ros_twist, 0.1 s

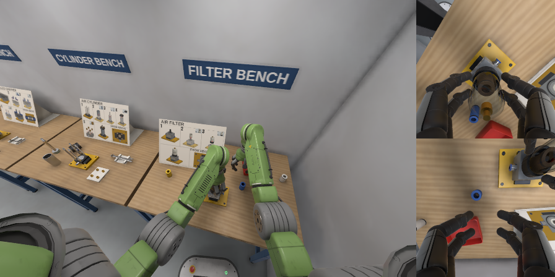R 543 -146 147, 0 0 -100, 17 98 0, 41, tips 18 -29 147, 18 29 147, -18 29 147, -18 -29 147. L 449 -7 106, 0 0 -100, 87 49 0, 52, tips 18 35 147, 18 -33 147, -18 -33 147, -18 33 147. Base. Camera 114 5 789, 70 5 -71, 7 -100 0

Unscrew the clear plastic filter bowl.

right_twist: {linear: {x: 0.000, y: 0.000, z: 0.000}, angular: {x: 0.00, y: 0.00, z: 0.00}}
right_gripper: {position: 0.042}
right_thumb: {thumb_x: 0.000, thumb_y: 0.000, thumb_z: 0.000}
right_index: {index_x: 0.000, index_y: 0.000, index_z: 0.000}
right_middle: {middle_x: 0.000, middle_y: 0.000, middle_z: 0.000}
right_ring: {ring_x: 0.000, ring_y: 0.000, ring_z: 0.000}
left_twist: {linear: {x: 0.002, y: -0.001, z: -0.004}, angular: {x: -0.02, y: 0.06, z: -1.96}}
left_gripper: {position: 0.044}
left_thumb: {thumb_x: 0.000, thumb_y: -0.047, thumb_z: -0.010}
left_index: {index_x: 0.000, index_y: 0.083, index_z: -0.019}
left_middle: {middle_x: 0.000, middle_y: 0.087, middle_z: -0.019}
left_ring: {ring_x: 0.000, ring_y: -0.083, ring_z: -0.020}
cmd_vel: {linear: {x: 0.000, y: 0.000}, angular: {z: 0.00}}
